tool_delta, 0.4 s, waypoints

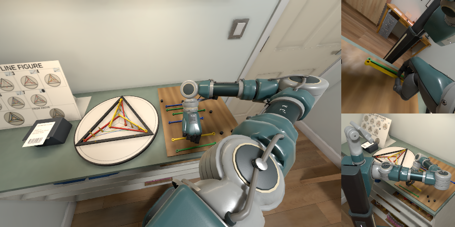R 102 480 238, 1 99 -11, 6 -11 -99, 0, tips 18 37 106, 19 53 108, 7 44 65, -10 41 59, -20 38 54. Base. Head -45 51. Camera 520, 0 78 63, 100 0 0

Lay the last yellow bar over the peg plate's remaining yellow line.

R350480475500501486500t502517489i503483488m500500500r500499500l501499501 B500500500 E501500
